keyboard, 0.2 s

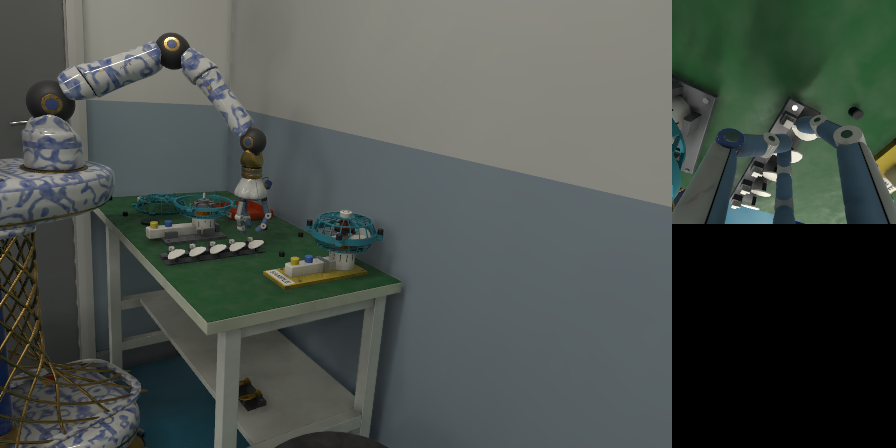R -214 445 1471, 0 100 0, 57 0 -82, 18, tips 0 1 131, 22 12 147, -21 13 147. Base. Camera 509, 2 27 96, 100 -9 0

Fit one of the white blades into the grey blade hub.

> f12 w1 z4 thumb 0 4 -2
